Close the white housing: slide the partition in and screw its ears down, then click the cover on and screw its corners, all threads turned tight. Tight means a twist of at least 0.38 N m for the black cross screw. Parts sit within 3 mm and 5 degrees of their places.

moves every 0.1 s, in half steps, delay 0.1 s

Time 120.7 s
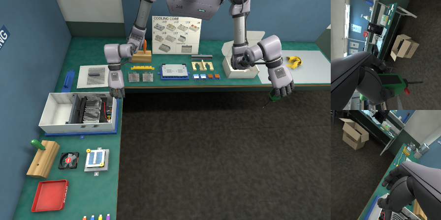C557 R456699400500600500514500401034t515523624i523571626m505571625r487571622l467572609e470684496 L647655380557582505491500600035t515478624i523428626m505428625r487428621l468432609e627675451

R474510533500534500500 Ll497503500
R471510534500536500500 Ll497503499
R471510534500538500500 Ll497503499
R471510534500538500500 Ll497503500
R472510536500538500500 Ll497502500
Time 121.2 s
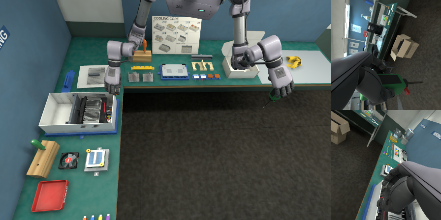C557 R450701408501600500486500401036t515521624i523572626m505572625r487573622l466573609e469685505 L647655380557582505491500600035t515478624i523428626m505428625r487428621l468432609e627675451

R473510535502538501500 Ll497502500
R473512535502538501500 Ll497503500
R471512534500536500500 Ll497502500
R470510535499538502500 Ll497502500
R470510535499538502500 Ll497503500
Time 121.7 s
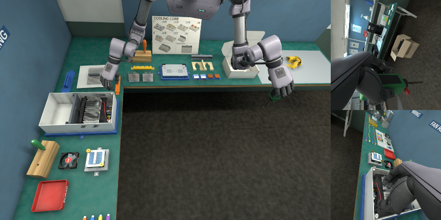C557 R442704417501600500452500412036t515521624i523572626m505572625r487573622l466573609e469685514 L647655380557582505491500600035t515478624i523428626m505428625r487428621l468432609e627675451

R473510535500538500500 Ll497503500
R470510535502538501500 Ll497503500
R471510534502538501500 Ll497503500
R473512535500538500500 Ll497503500
R473512535500536500500 Ll497503500
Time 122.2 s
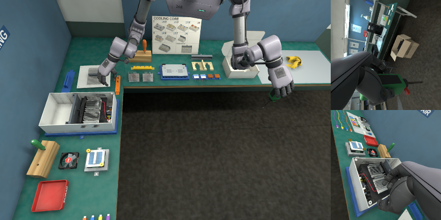C557 R434707428500600499422500437036t515521624i523572626m505572625r487573622l466573609e468684521 L647655380557582505491500600035t515478624i523428626m505428625r487428621l468432609e627675451

R471510534502536501500 Ll497503499
R471510534502538501500 Ll497503499
R470510535500538500500 Ll497503500
R472510536501538498500 Ll496502500
R471510534502538501500 Ll496502500
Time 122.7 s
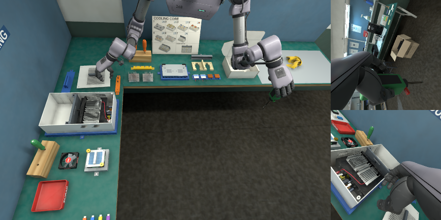C557 R426710437500600499406500467036t515521624i523572626m505572625r487573622l466573609e464682525 L647655380557582505491500600035t515478624i523428626m505428625r487428621l468432609e627675451

R471512534502538501500 Ll497503500
R473512535500536500500 Ll497502500
R473510535500536500500 Ll497502500
R471510534500538500500 Ll497503500
R471510534500538500500 Ll497503500
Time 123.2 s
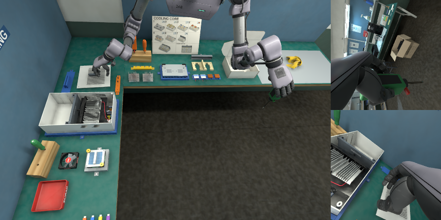C557 R419713447500600499400500501036t515521624i523572626m505572625r487573622l466573609e458679526 L647655380557582505491500600035t515478624i523428626m505428625r487428621l468432609e627675451

R470510535503538499500 Ll497503500
R472510536503538499500 Ll497503500
R471510534500538500500 Ll497503500
R470512535500538500500 Ll497503500
R469516537502538501500 Ll497503499
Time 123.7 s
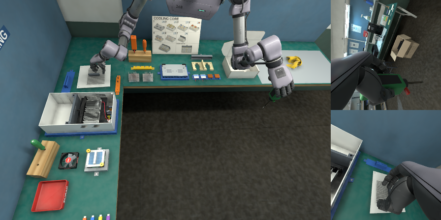C557 R411716456500600499407500535036t515521624i523572626m505572625r487573622l466573609e450675528 L647655380557582505491500600035t515478624i523428626m505428625r487428621l468432609e627675451

R467524540502538501500 Ll497503499
R466532542500538500500 Ll497503500
R463536545500538500500 Ll496502500
R465538544500536500500 Ll496502500
R466538542500536500500 Ll497503500
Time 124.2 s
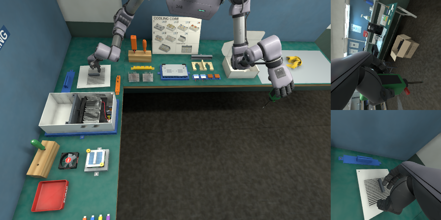C557 R401724467500600500425500566036t515521624i523572626m505572625r487573622l466573609e443670530 L647655380557582505491500600035t515478624i523428626m505428625r487428621l468432609e627675451

R466538542500538500500 Ll496502500
R463538543500538500500 Ll496502500
R463538543500538500500 Ll497503500
R465538544500538500500 Ll497503500
R463538545500538500500 Ll497503500
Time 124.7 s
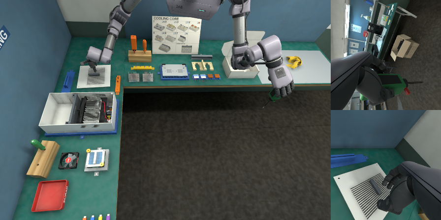C557 R393733477500600500448500586036t515521624i523572626m505572625r487573622l466573609e439667529 L647655380557582505491500600035t515478624i523428626m505428625r487428621l468432609e627675451

R465536544500536500500 Ll497503500
R465536544500536500500 Ll497503500
R470532535500532500500 Ll497503500
R477524528500524500500 Ll497503499
R486516517500516500500 Ll497503499
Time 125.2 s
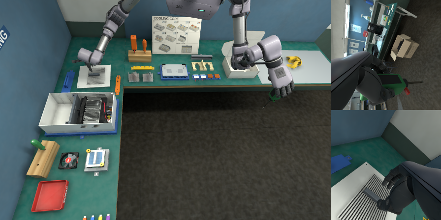C557 R383743490500600499481501598036t515521624i523572626m505572625r487573622l466573609e436665524 L647655380557582505491500600035t515478624i523428626m505428625r487428621l468432609e627675451

Ll496503500
R500502500 Ll496502500
Ll496502500
Ll496502500
R500506500 Ll496502500
R501518498 Ll496502500
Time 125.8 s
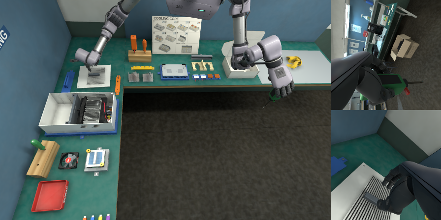C557 R382745491500600500486500599036t515521624i523572626m505572625r487573622l466573609e436665523 L647655380557582505491500600035t515478624i523428626m505428625r487428621l468432609e627675451

R503534499 Ll496503500
R503550499 Ll496503500
R503560499 Ll496503500
R501556498502500501500 Ll496503500
R500544500 Ll496503500
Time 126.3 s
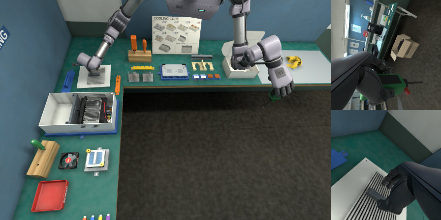C557 R382755491500600499486501599036t515521624i523572626m505572625r487573622l466573609e441671515 L647655380557582505491500600035t515478624i523428626m505428625r487428621l468432609e627675451

R500530500 Ll496503500
R500520500 Ll497503500
Ll497503500
R501502498 Ll497503500
Ll497503500
